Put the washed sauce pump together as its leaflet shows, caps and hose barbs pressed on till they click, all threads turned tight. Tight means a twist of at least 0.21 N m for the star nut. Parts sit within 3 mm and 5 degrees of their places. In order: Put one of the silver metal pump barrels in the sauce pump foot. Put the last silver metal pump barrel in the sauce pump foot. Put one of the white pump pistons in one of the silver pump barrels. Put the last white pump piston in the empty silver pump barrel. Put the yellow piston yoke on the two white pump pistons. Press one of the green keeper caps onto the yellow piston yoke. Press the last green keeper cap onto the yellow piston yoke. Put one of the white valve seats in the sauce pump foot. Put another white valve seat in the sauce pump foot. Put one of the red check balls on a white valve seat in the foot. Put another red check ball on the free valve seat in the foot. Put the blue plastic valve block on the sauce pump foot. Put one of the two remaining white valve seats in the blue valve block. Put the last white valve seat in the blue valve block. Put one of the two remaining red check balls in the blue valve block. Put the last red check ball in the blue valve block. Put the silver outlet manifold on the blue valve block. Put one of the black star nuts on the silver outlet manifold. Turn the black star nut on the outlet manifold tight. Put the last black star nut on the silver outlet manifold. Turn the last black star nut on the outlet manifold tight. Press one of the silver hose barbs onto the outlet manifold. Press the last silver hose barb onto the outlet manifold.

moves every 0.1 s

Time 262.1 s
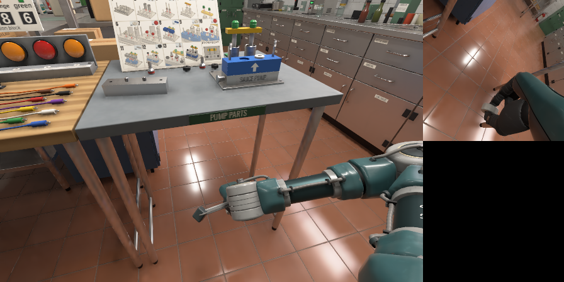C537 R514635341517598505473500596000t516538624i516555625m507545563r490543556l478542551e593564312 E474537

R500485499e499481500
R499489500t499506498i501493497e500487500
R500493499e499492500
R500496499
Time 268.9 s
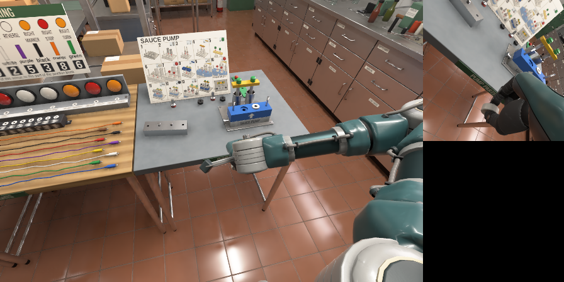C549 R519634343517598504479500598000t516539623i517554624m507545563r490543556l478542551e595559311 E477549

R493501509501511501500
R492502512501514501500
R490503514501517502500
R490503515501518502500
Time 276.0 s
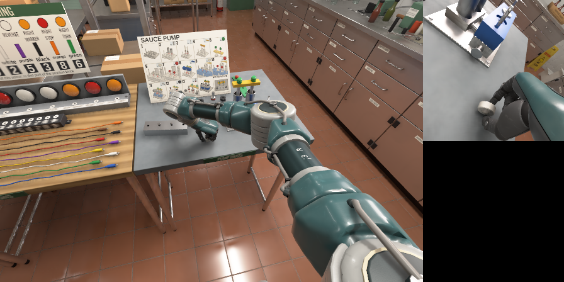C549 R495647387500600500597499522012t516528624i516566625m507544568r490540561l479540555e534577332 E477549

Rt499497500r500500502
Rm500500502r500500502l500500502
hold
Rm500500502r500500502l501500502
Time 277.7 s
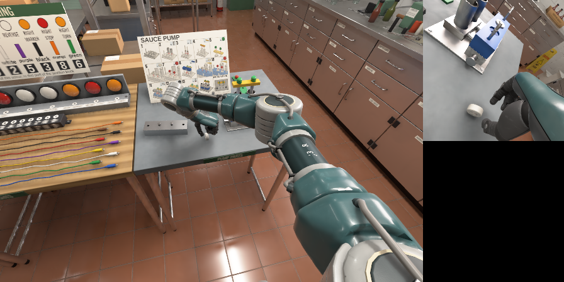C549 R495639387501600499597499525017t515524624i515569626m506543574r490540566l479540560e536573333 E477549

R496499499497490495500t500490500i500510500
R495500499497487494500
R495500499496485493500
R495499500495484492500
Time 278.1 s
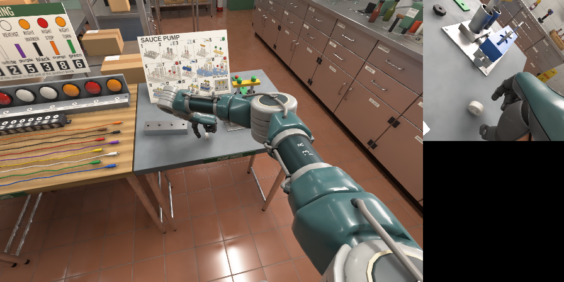C549 R494639387509599496592493539030t515516624i515578626m506543574r490540566l479540560e534573334 E477549

R495499500495484492500
R494499500495484492500e490494500
R495499499496483492500
R495499500496483492500
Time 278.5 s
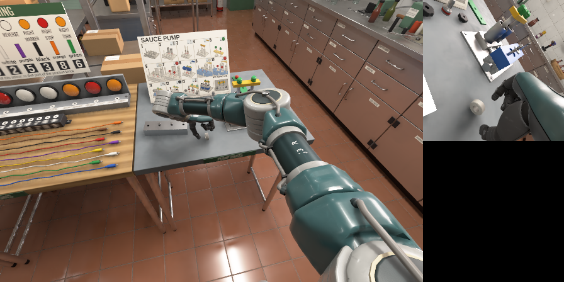C549 R493639388524597492577486562030t515515624i515578626m506543574r490540566l479540560e530571334 E477549

R495500499495483492500
R494500499495484492500
R494499499496484492500
R495499499496483492500
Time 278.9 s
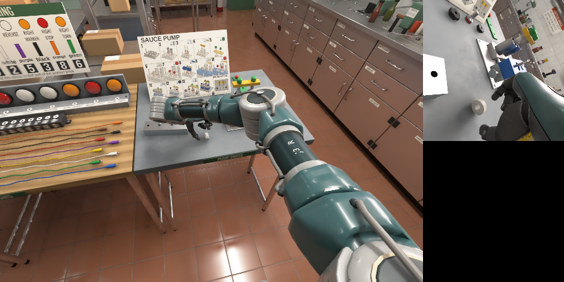C549 R491638388536593492561483577030t515515624i515578626m506543574r490540566l479540560e528570334 E477549

R495499499495483492500
R495500499495484492500
R494500499495484492500
R495500499495483492500e499494500
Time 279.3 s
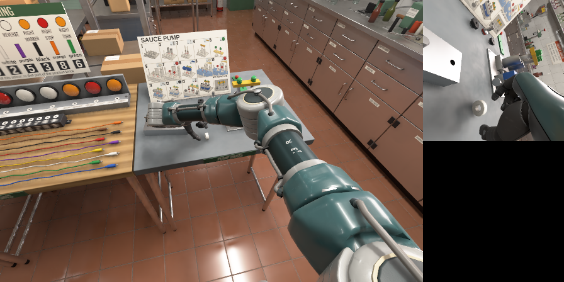C549 R490638388548587495540483590030t515515624i515578626m506543574r490540566l479540560e527569334 E477549

R495500499495483493500e499493501
R495499499496484493500
R495500498496484492500
R495499498495483492500
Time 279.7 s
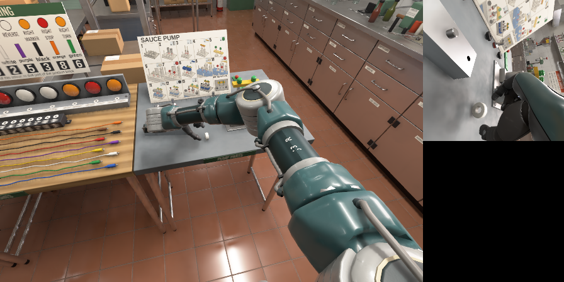C549 R488638389559580503513487598030t515515624i515578626m506543574r490540566l479540560e527567334 E477549

R495500498495483492500
R496499499495483492500
R496500498496484492500
R496499499496485493500
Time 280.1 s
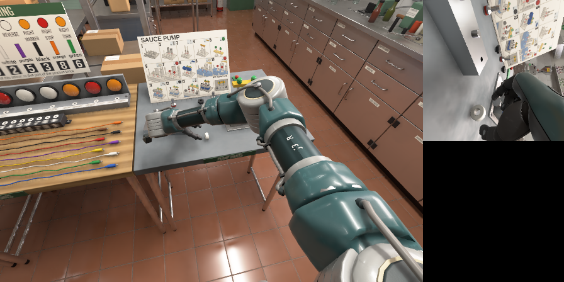C549 R487638389567574512489494599030t515515624i515578626m506543574r490540566l479540560e528565335 E477549

R496500499496487494500
R497499499497490495500e501494500
R498499498498493497500
R498499498499495498500
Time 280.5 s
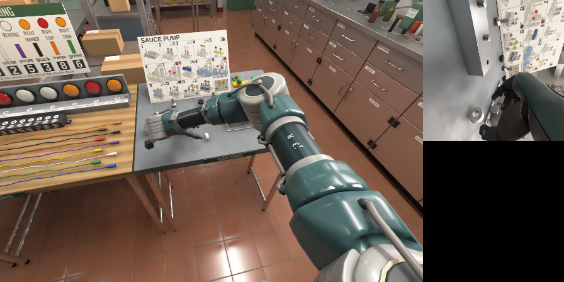C549 R486638389569570518476499597030t515515624i515578626m506543574r490540566l479540560e528563335 E477549

R499500498499497499500
hold
R500499499
hold
hold
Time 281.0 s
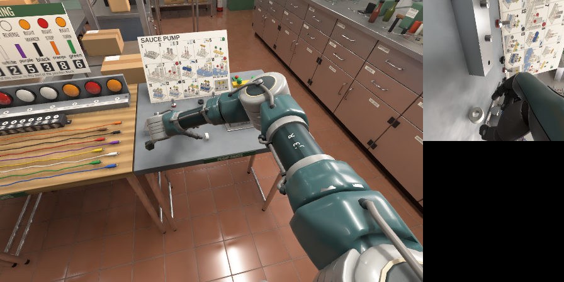C549 R486638389569569519474500597030t515515624i515578626m506543574r490540566l479540560e529563335 E477549

R505507500
R510514501
R514517502
R514514502
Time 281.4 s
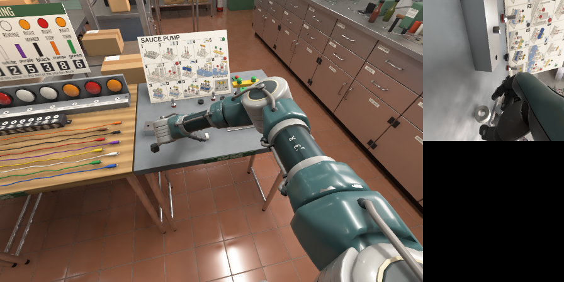C549 R489643390570569518474500597030t515515624i515578626m506543574r490540566l479540560e531565335 E477549

R512513501
R510510501
R506505500
hold
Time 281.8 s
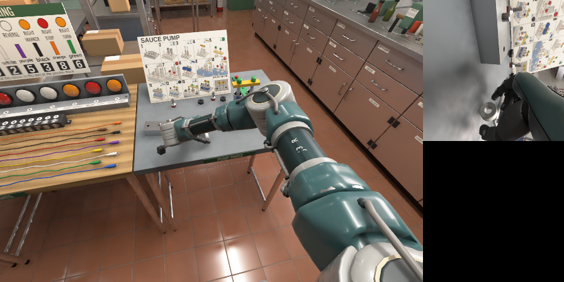C549 R493647391569570518474500597030t515515624i515578626m506543574r490540566l479540560e533568335 E477549

hold
R499499499t500504500i500497500
Rt500509500i500491500
Rt500512500i500487500
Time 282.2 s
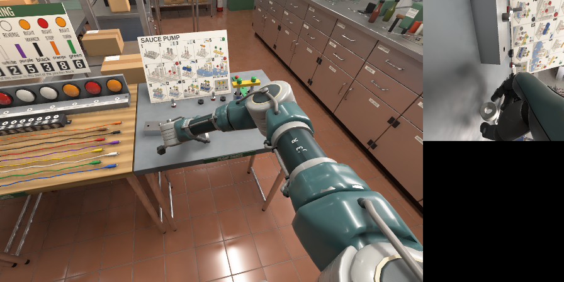C549 R493647391569570519474500597022t515521624i515573626m506543574r490540566l479540560e533568335 E477549

Rt500511500i500487500
Rt500510500i500493499
Rt500501499
Rt501505498i501491497m500500498r500500498l500500498
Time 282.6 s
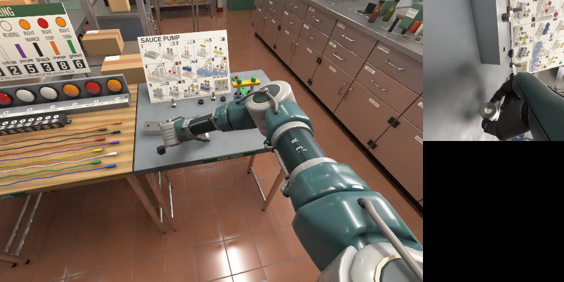C549 R493647391569570519474500597016t514524625i515567626m506543574r490540566l479540560e533568335 E477549

Rt502508497i502488497m500500497r500500497
R500498499t501510497i501490497m500500497l501500497
R500492499500501502500t501512498i501490498m500500497r500500497
R500485500499501504500m500500497r500500497l501501498e507489502
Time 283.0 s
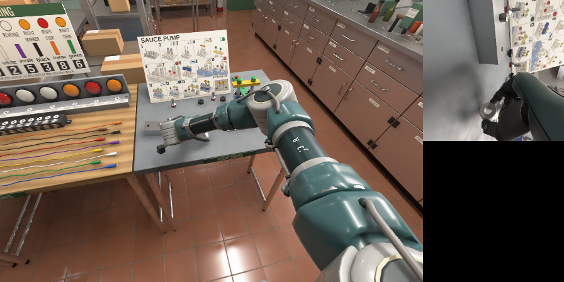C549 R493646391568571518475500597015t515525624i515566626m506544570r490540562l479540556e534567335 E477549

R501483501498500509500m500500497l501500498e517486502
R502486501497500513500t500510498m500500497r500500497l500500498e524489501
R503490501496500516500e527493500
R503494502496500517500i502489497m500500497r500501497l500500498
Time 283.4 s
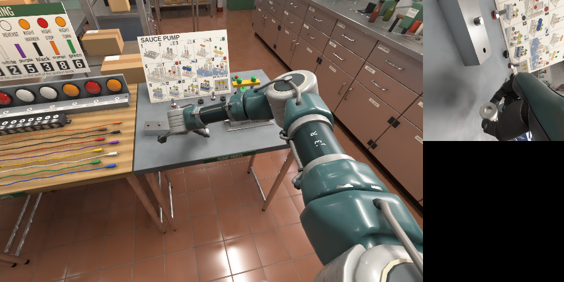C549 R494641391557581515475500597015t515525624i515566626m506544567r490540560l479540554e542562335 E477549

R503496503496500517500
R503497502496500518500m500500497r500501498l500501498
R504498502496500518500
R504499502496500518500
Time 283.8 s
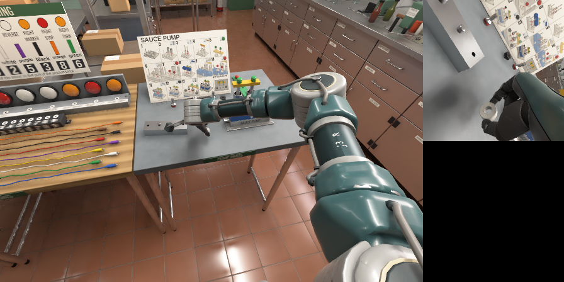C549 R494641392535593509474500597015t515525624i516566626m506544564r490541557l479541552e554561333 E477549

R504499502495500518500m500501499r499501499l500501499
R503499502495500518500e525501492
R504499502496500518500
R504499502496500518500r500501499
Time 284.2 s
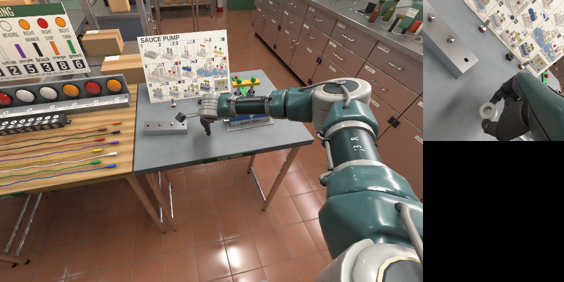C549 R495642393508600502474500597015t515525624i516566626m506545563r490542556l478542551e564562330 E477549

R504500502496500518500
R504500503496500518500
R504501502496500517500
R504501501496501516500
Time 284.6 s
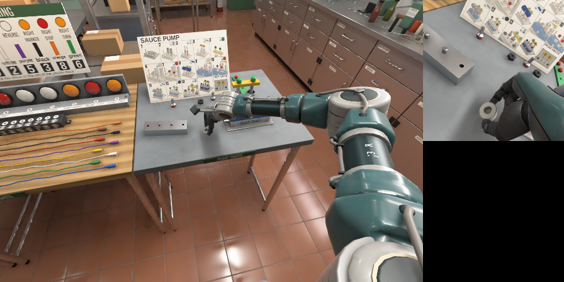C549 R495643394484599495474500597015t514525624i516566626m506545563r490543556l478542551e572565327 E477549

R503501501497501513500e508502496
R502502501498500511500
R501503501499500508500
R502505499499500505500
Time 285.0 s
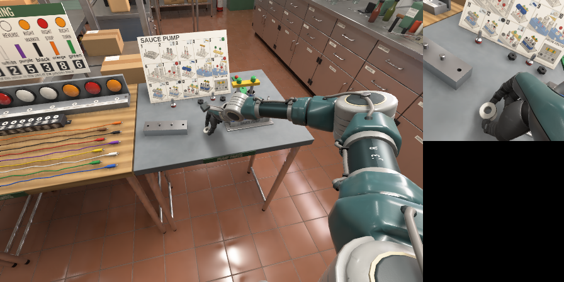C549 R496644395470595492475500597015t514525624i516566626m506545563r490543556l478542551e575566325 E477549

R500503499499500503500
hold
hold
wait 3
R499499497
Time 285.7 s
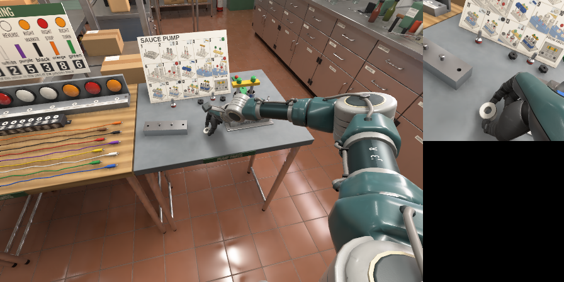C549 R496645395469595492474500597015t514525624i516566626m506545563r490543556l478542551e575567325 E477549

Rt502510497i501490497
R500499497
hold
hold
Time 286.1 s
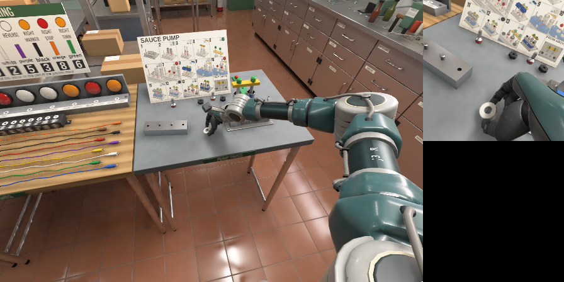C549 R496644395469595492474500597015t515525624i515566625m506545563r490543556l478542551e576567324 E477549

hold
R499500498
R499501499
R500503499
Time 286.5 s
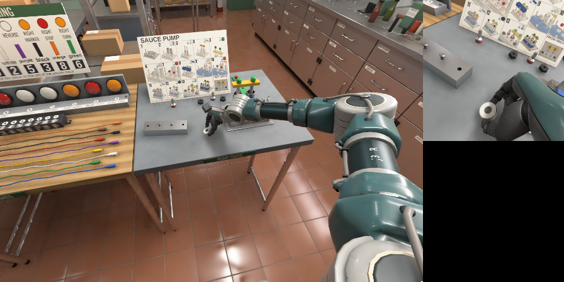C549 R496645395469595491474500597015t515525624i515566625m506545563r490543556l478542551e576567325 E477549

R500504500500500501500
R501505500
R500504500
R500503498
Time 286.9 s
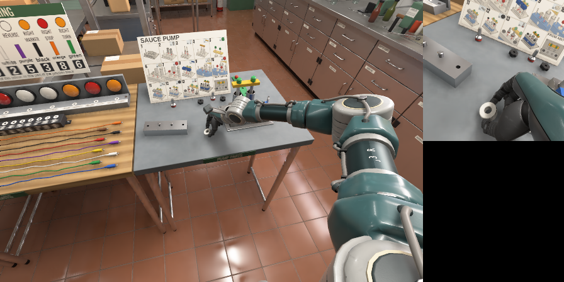C549 R496647395468594491474500597015t515525624i515566625m506545563r490543556l478542551e575568325 E477549

R499502498
R499502498
R499502498
R500502498
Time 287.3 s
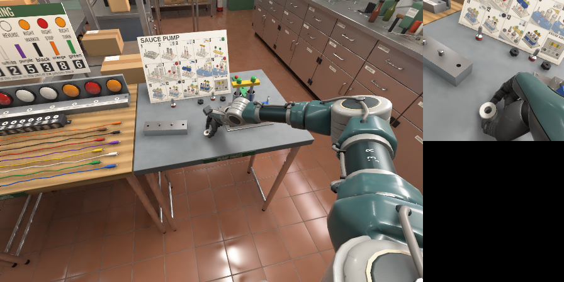C549 R496648395468594491474500597015t515525624i515566625m506545563r490543556l478542551e575568325 E477549

R500503499t500511498
R500504499
R499504498
R499504498
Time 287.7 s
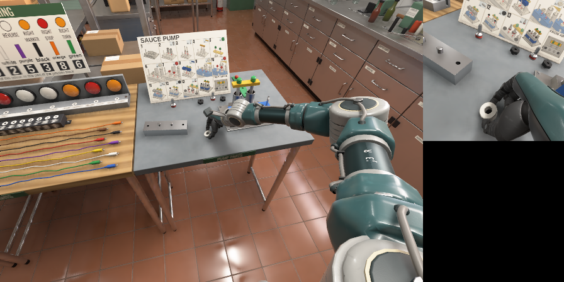C549 R496650395468594491474500597015t515525624i515566625m506545563r490543556l478542551e574569325 E477549

R499504498
R499505498
R499499498
hold
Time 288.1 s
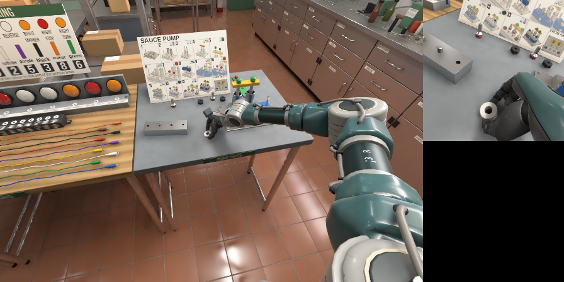C549 R496650396468594491474500597015t515525624i515566625m506545563r490543556l478542551e574570325 E477549

hold
hold
hold
hold
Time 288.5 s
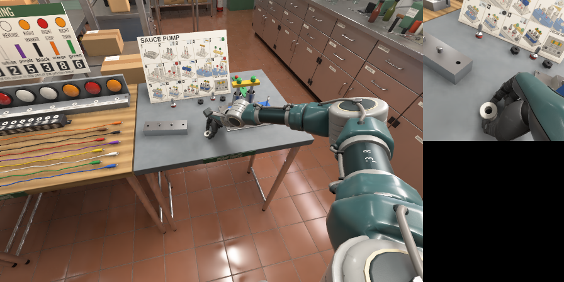C549 R496650395468594491474500597015t515525624i515566625m506545563r490543556l478542551e574570325 E477549

Rt500507499i501493499
Rt500502500i500498500
Rt500499500i500501500
Rt500499500i500501500
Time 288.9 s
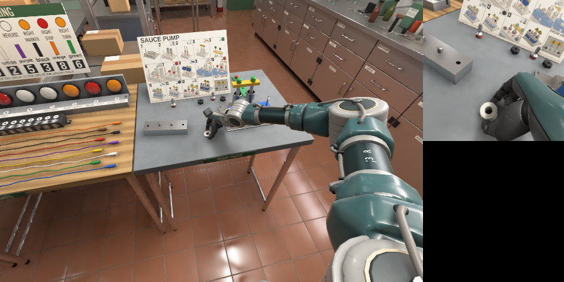C549 R496650395468594491474500597017t514524624i515567626m506545563r490543556l478542551e574570325 E477549

Rt500498500i500502500
Rt500498500i500502500
Rt500493500i500509500m500499503r500499502l500499501
Rt500489500i500512500m500500506r500498506l500500503
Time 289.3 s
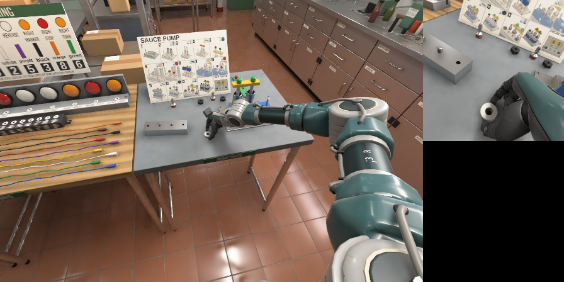C549 R496650395468594491474500597024t514519624i515573626m506544565r490542557l478541552e574570325 E477549

Rt500492500i500512499m500500506r500499505l500499503
Rt500497500i500508499m500500506r500499503l501498506
Rt501501500i500501500m500499505r500500502
Rt501502500i500497500m500499504r500500502l500500503
